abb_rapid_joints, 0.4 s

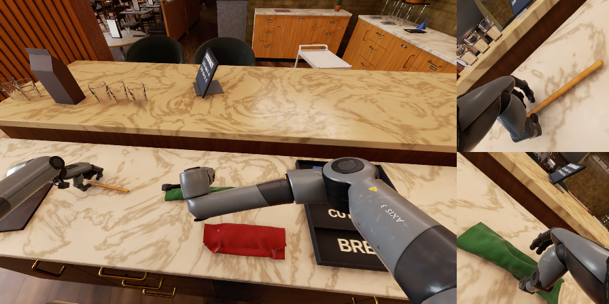R joints 71 15 -95 93 30 -76 106, 505 144 50, 0 0 -100, 100 3 0, 64, tips 17 7 124, 27 87 125, 6 87 125, -16 87 121. L joints 4 71 -17 72 92 -39 -30, 511 609 10, 0 1 -100, -99 14 0, 11, tips 17 -27 108, 26 -66 109, 6 -44 75, -13 -40 67. Torso joints 808. Base. Head 6 46. Camera 131 8 644, 69 7 -72, 10 -100 0
T_ROB_R: MoveAbsJ [70.5,15.4,-95.2,92.6,30.2,-76.4,105.9], vmax, fine, tool0;
T_ROB_R: g_MoveTo 64.0;
T_ROB_R: Set_thumb [16.8,6.5,123.5];
T_ROB_R: Set_index [27.2,86.9,125.0];
T_ROB_R: Set_middle [5.6,87.2,124.5];
T_ROB_R: Set_ring [-16.2,86.9,120.9];
T_ROB_L: MoveAbsJ [4.4,70.5,-16.6,71.8,92.4,-38.6,-29.6], vmax, fine, tool0;
T_ROB_L: g_MoveTo 11.4;
T_ROB_L: Set_thumb [17.3,-26.9,108.2];
T_ROB_L: Set_index [25.7,-65.8,109.2];
T_ROB_L: Set_middle [5.6,-43.8,75.1];
T_ROB_L: Set_ring [-13.1,-40.2,66.8];
Set_torso [807.9];
Set_base [0.0,0.0,0.0];
Set_head [5.6,45.8];

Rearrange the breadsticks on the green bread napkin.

T_ROB_R: MoveAbsJ [69.0,14.3,-96.4,90.1,28.6,-74.8,106.4], vmax, fine, tool0;
T_ROB_R: Set_thumb [16.9,6.2,123.5];
T_ROB_R: Set_index [27.4,86.6,125.0];
T_ROB_R: Set_middle [5.6,86.9,124.5];
T_ROB_R: Set_ring [-16.4,86.7,120.9];
T_ROB_L: MoveAbsJ [5.0,69.5,-16.9,70.5,92.2,-38.5,-30.5], vmax, fine, tool0;
T_ROB_L: g_MoveTo 10.9;
T_ROB_L: Set_thumb [17.4,-27.0,108.2];
T_ROB_L: Set_index [25.4,-65.0,109.3];
T_ROB_L: Set_middle [5.6,-43.8,75.2];
T_ROB_L: Set_ring [-13.1,-40.2,66.9];
Set_base [0.1,0.0,0.0];
